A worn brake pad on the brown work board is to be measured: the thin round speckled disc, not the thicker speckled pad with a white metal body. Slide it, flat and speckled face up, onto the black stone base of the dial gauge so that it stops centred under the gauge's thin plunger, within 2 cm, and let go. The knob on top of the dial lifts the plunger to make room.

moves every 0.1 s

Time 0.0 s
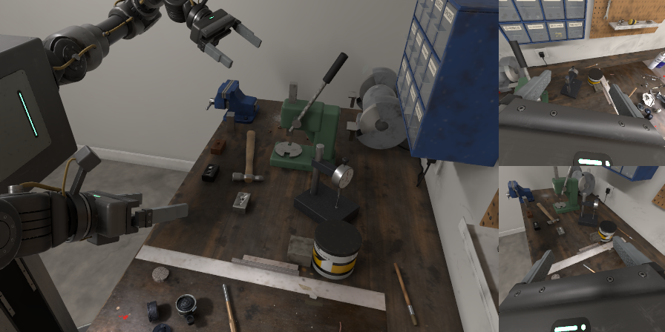C536 R464600365561544566579472446110e419575256 L499569465577544453443515419110e416562545

R500500500500500500485 L500500500500500500488
R506495497502499500500
R515486492505497501464 L500500500500500500478
R523479487507496502500
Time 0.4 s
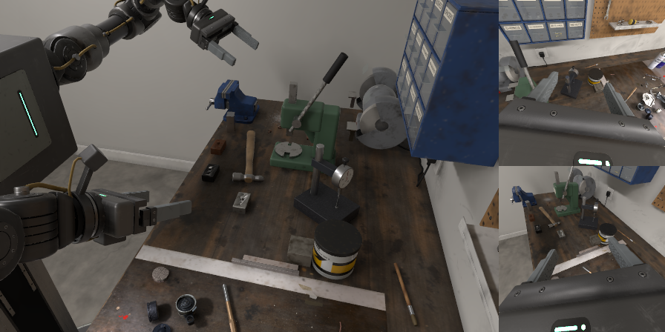C536 R468596363558542570581476447087e416577254 L499569465577544453443515419086e416563545

R528474484509495502461 L500500499500500500488
R528474484509495501500
R528475485509495501480 L500500500500500500489
R523478488508496501500
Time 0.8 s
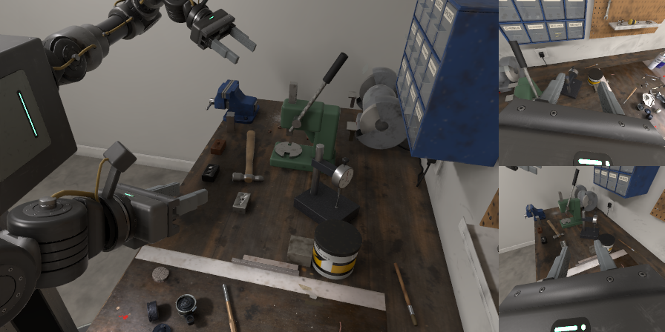C536 R480586356552533579585484450046e412578251 L499569465577544453443515419062e416563545

R519483490506497501500
R512489493504498500500
R504495497
hold
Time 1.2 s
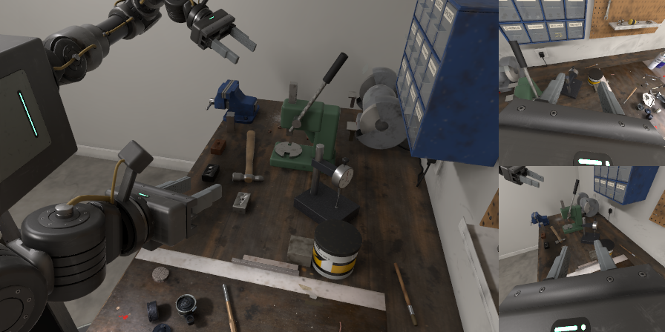C536 R484582354550530581587487452046e411578250 L499569465577544453443515419062e416563545

hold
hold
hold
hold
L500500500499500500500
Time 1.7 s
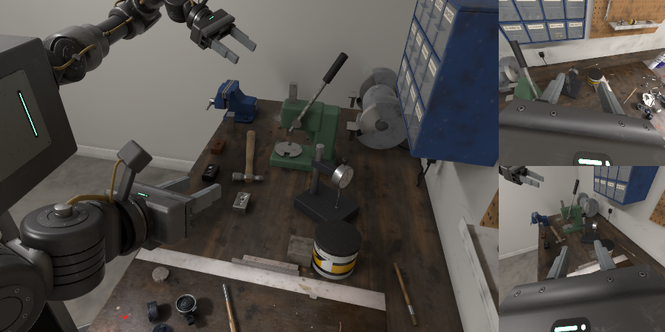C536 R484582354550530581586487452046e411578250 L499569465577544453443515419062e416563545

R500500500 L502499500497498500500
L506499500495497500500
L509500501493496500500
L512500501490494500500
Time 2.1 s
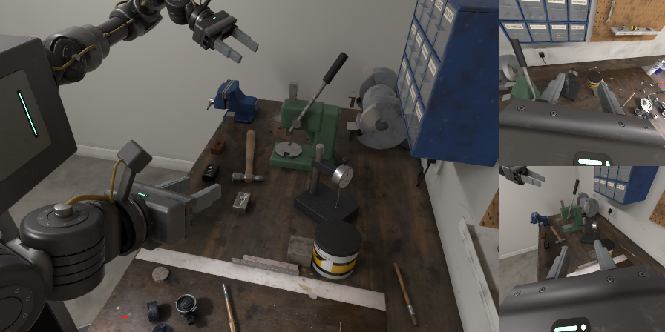C536 R484582354550530581586487452046e411578250 L501568465579541453446509417062e416565545

L515500501487492501500
Re500500499 L518500501484491501500e507515498
L520501500482491501500e511522498
L522500498480490501500e514522496
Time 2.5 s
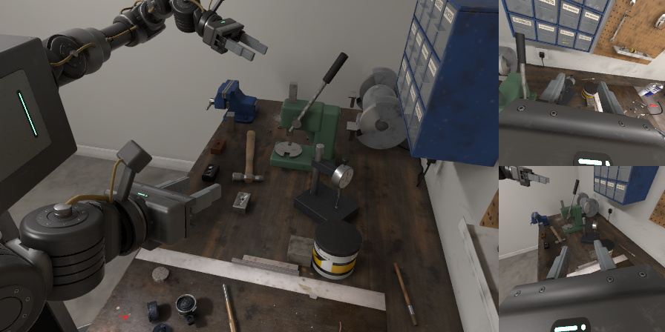C536 R484582354550530581586487452046e411578250 L508568465584531455456489411062e419571544

L525503498478489501500e513521494
L526503496477488502500e517520493
L526505495477488503500e519517491
L527505493475488503500e520515489
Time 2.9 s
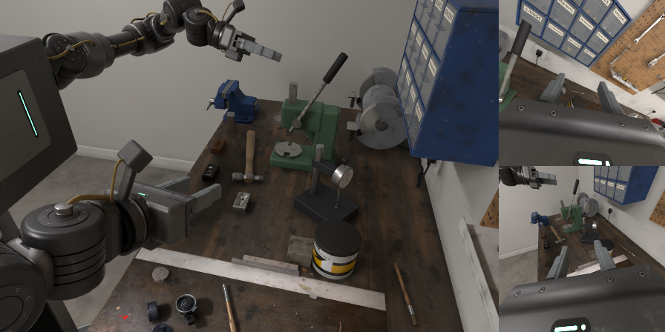C536 R484582354550530581586487451046e411578250 L519570464590520461472458414062e426579541

L527508490475487503500e523516488
L526509488475487503500e525514485
L525509486476488503500e526511483
L523510484476488504500e528508482
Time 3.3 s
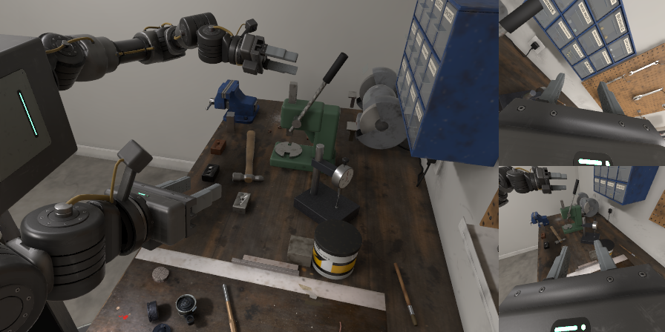C536 R484582354550530581586487452046e411578250 L531574459595513472490428432062e437584535

L521510482477488503500e528504481
L519510482479487503500e529500479
L516509482481488502500e528496478
L514508482482488501500e527493478
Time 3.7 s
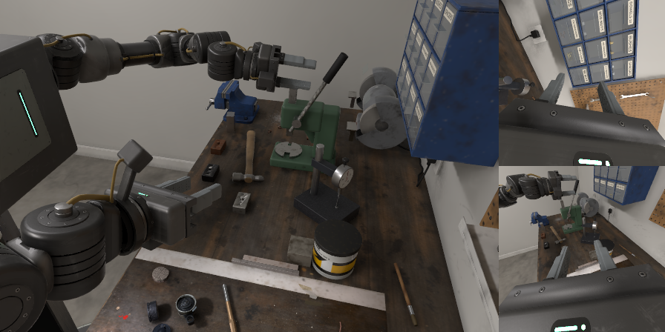C536 R484582354550530581586487452046e411578250 L539578452599510486503409458062e449585526

L512507484484488501500e527490479
L509505486486488500500e525487478
L507504488488489499500e522485479
L505502491489489498500e519484480
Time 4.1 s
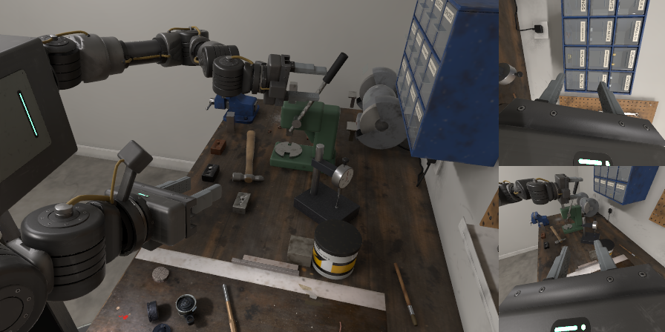C536 R484582354550530581586487452046e411578250 L544580446600509501509403479062e459580516

L504500494490490497500e516483482
L502499497492490497500e514485484
L501497499493491496500
L501497500494492496500
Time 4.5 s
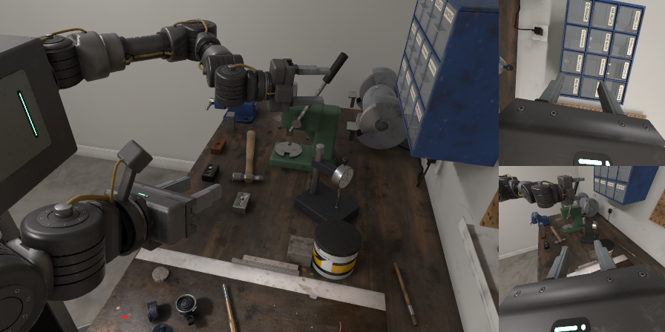C536 R484582354550530581586487452046e411578250 L545580444599505515506400493062e465572509

L501495501496493496500
L500497501497494497500
L499498501498496498500
L499498502498497498500
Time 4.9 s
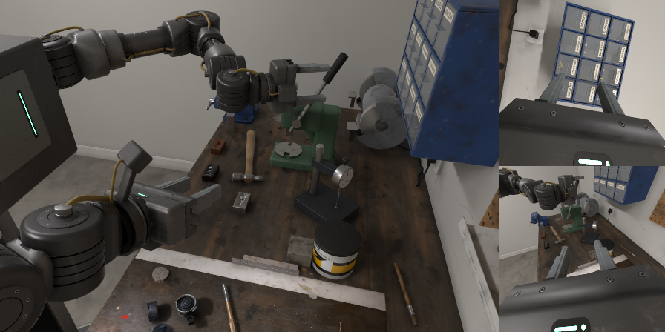C536 R484582354550530581586487452046e411578250 L545578444597501523501400499062e468567505

hold
hold
hold
hold
R500503500e500500499 L500503500e500504500
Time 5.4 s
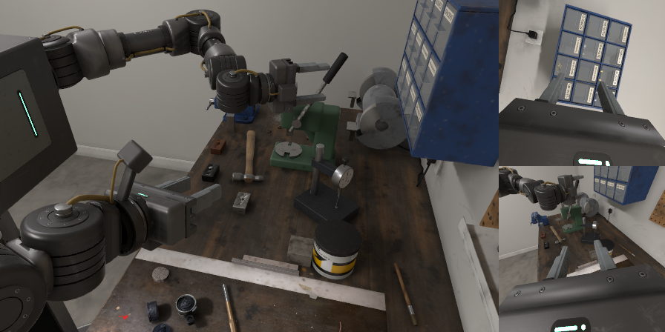C536 R484582354550530581586487452046e411578250 L545578445597500525500400500062e468566505

R500508500e501505500 L500508500e501508500
R500512500e500512500 L500512500e500514500
R500515500e500516500 L500515500e500517500
R500521500e500520500 L500521500e500519500
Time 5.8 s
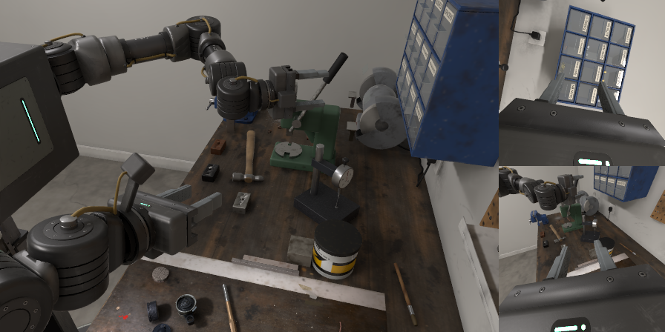C536 R484587354550530581586487452046e411582250 L545583445597500524500400500062e468571505

R500524500e500523500 L500525500e500520499
R500527500e499526500 L500528500e501521499
R500524500e499523500 L500523500e500519500
R500520500e500520500 L500519500e500520500
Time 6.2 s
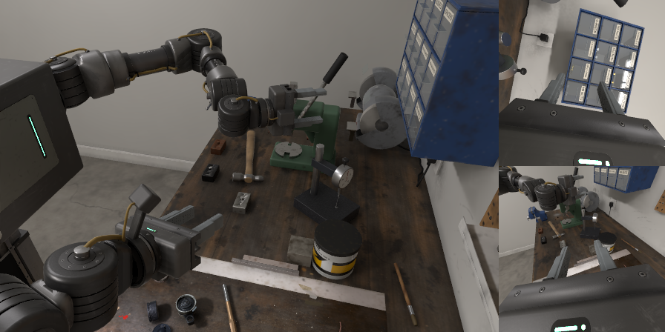C536 R484598354550530581586487452046e411592250 L545593445597500524500400500062e469580504

R499519500e500520500 L499519500e500522500
R499519500e500519500 L499520501e500519500
R500517500e500517500 L500517500e500516500
R500516500e500517500 L500516500e499518500
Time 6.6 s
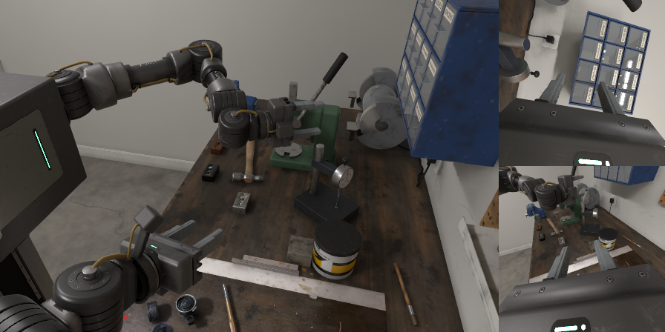C536 R484606354550530581586487452046e411600250 L545601445597500524500400500062e469588504

R500519500e500520500 L500519500e500520500
R500519500e500519500 L500519500e500519500
R500518500e500518500 L500518500e500519500
R500518500e500518500 L500518500e500520500
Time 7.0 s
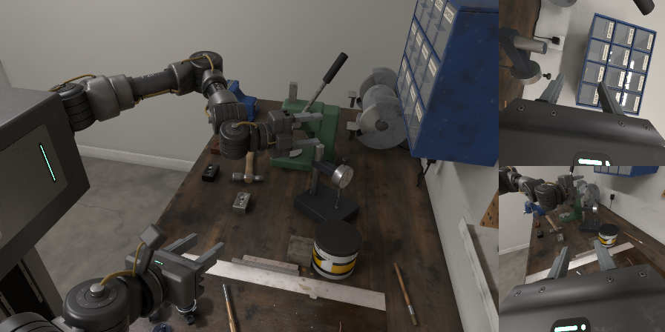C536 R484614354550530581586487452046e411608250 L545609444597500524500400500062e469596504

R500519500e500519500 L500519500e500518500
R500520500e500521500 L500520500e500519500
R499521500e500522500 L500521500e500521500
R499520500e500521500 L500521500e500522500
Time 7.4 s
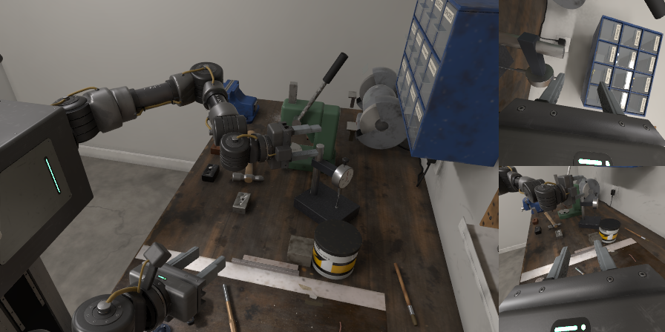C536 R484622354550530581586487452046e411617250 L545618444597500524500400500062e469604504

R500520500e500520500 L499520500e500521500
R500519500e500519500 L499518500e500520500
R500518500e500517500 L500517500e500518500
R500517500e500517500 L500517500e500517500
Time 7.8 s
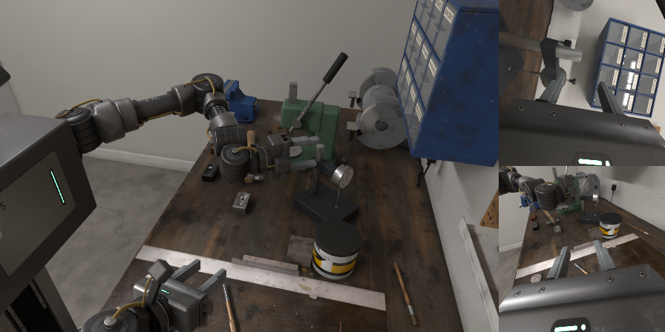C536 R484631354550530581586487452046e411625250 L545626444597500525500400500062e469613504

R500517500e500518500 L500518500e500518500
R500518500e500519500 L500518500e500518500
R500519500e500519500 L500518500e500519500
R500518500e500518500 L500518500e500519500
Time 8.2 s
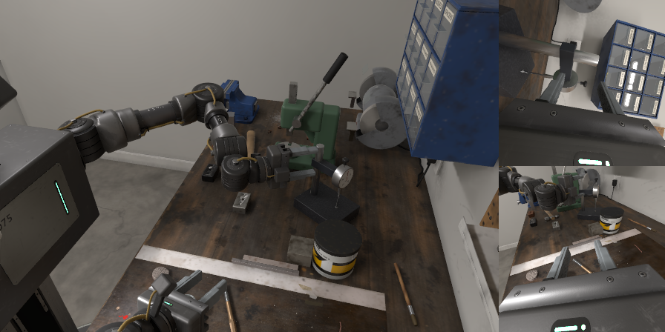C536 R484638354550530581586487452046e411633250 L545634444597500524500400500062e469621504

R499518500e500518500 L500518500e500519500
R499516500e500517500 L500516500e500519501
R500513500e501515500 L499513500e499522502
R500507500e501509500 L499508500e500515502
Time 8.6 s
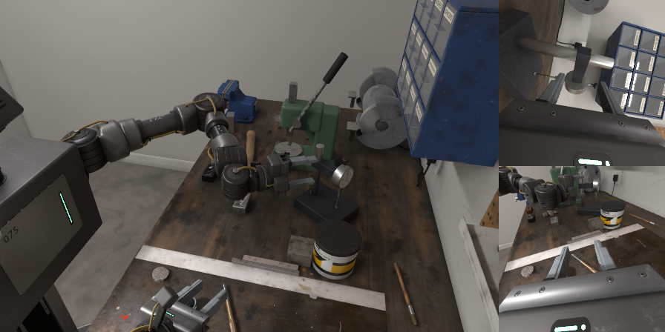C536 R484645354550530581586487452046e411640250 L545641444597500524500400500062e469629504

hold
R499500500500500500500
R499501500
L500500500
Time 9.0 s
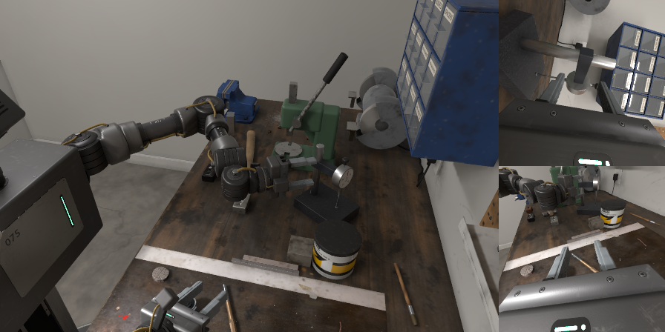C536 R484646354550530581586487451046e411641250 L545641444597500524500400500062e468631505

hold
L502501501500500500497
L510501502
L519500504500500500496
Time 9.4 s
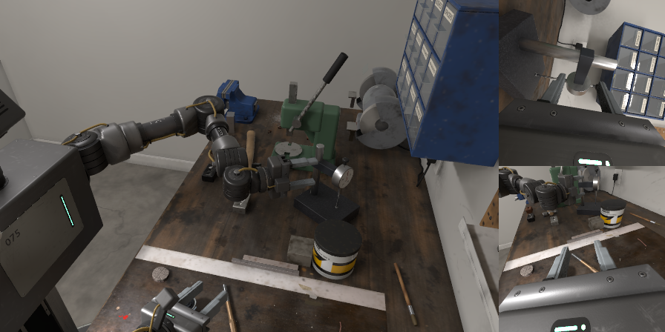C536 R484646354550530581586487451046e411641250 L547642445597500525500400500059e469630504

L525501505
L526501505
L522501505
L516500504
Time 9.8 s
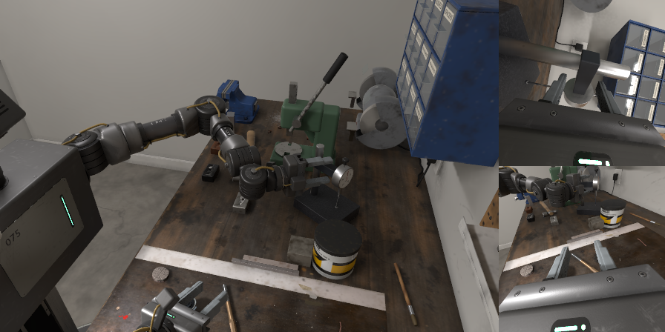C536 R484646354550530581586487451046e411641250 L557642447597500525500400500056e470629502

L509500502
L503500500500500500497
hold
L499500500500500500460
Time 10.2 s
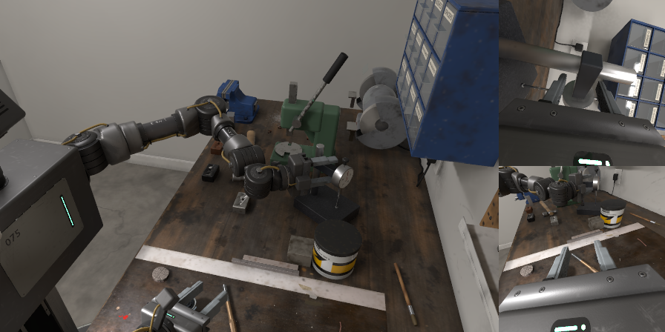C536 R484646354550530581586487451046e411641250 L560642448597500525500400500053e470629502

L499500500500500500460
L500500500500500500461
L500500500
L500499500
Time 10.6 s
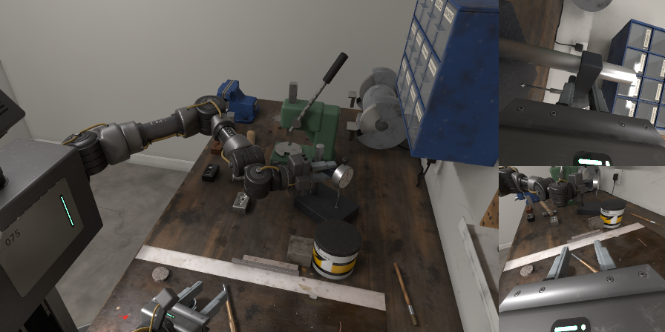C536 R484646354550530581586487451046e411641250 L560642448597500525500400500025e470629502

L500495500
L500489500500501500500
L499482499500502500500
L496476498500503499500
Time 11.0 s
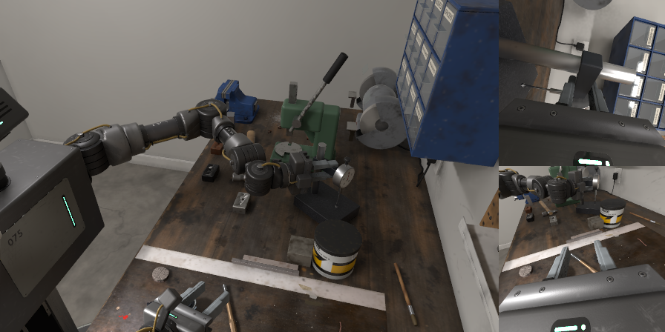C536 R485646354550530581587487451046e411641250 L560641448597503523503400499025e469632503

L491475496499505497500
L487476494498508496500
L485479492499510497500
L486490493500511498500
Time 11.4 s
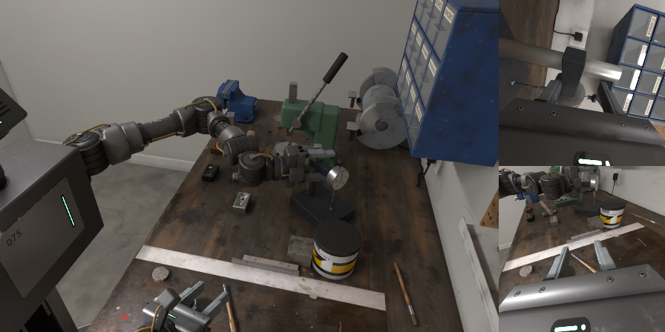C536 R484646354550530581586487451046e411641250 L556636446599502511502400501073e466632508

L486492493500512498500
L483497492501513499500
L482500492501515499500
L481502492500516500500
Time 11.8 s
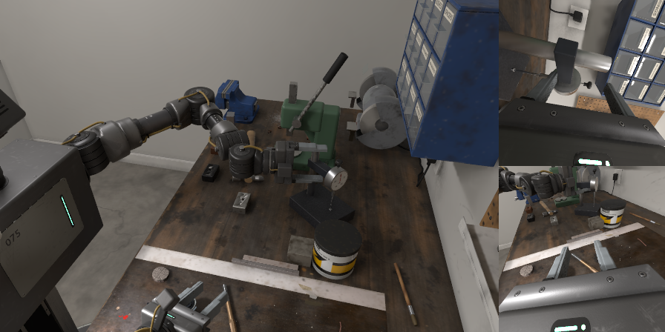C536 R484646354550530581586487451046e411641250 L550634442600499490499400500088e460628516

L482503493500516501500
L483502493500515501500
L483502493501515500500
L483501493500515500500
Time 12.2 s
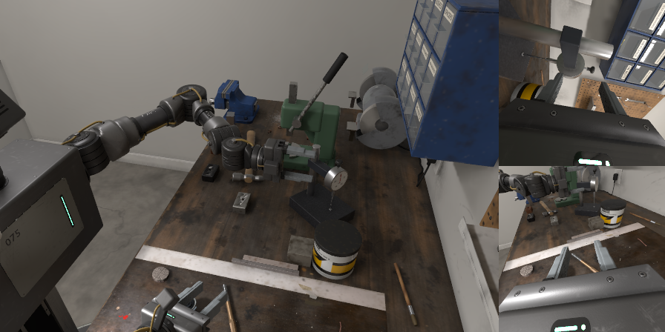C536 R484646354550530581586487452046e411641250 L542635439595500469500400500061e453629523

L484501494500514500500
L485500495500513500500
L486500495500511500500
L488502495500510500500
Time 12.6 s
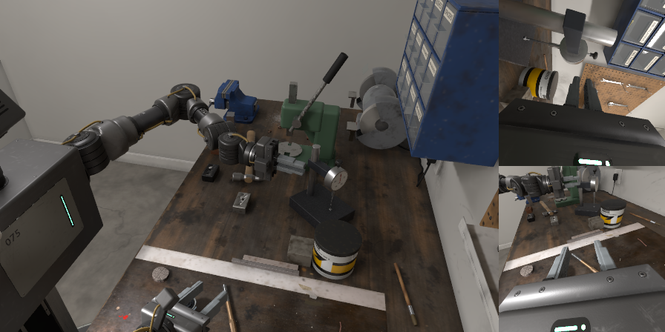C536 R484646354550530581586487451046e411641250 L536635437588500452500400500003e447630529

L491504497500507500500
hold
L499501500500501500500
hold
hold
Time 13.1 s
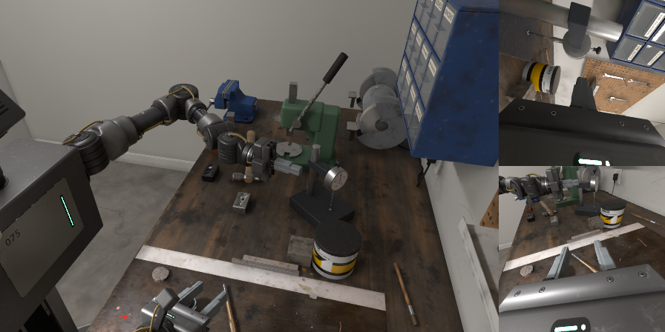C536 R484646354550530581586487451046e411641250 L534636437586500448500400500000e445631530

L503501502500495500540
L506503504500489500540
L508504505500486500540
L509505506500484500540
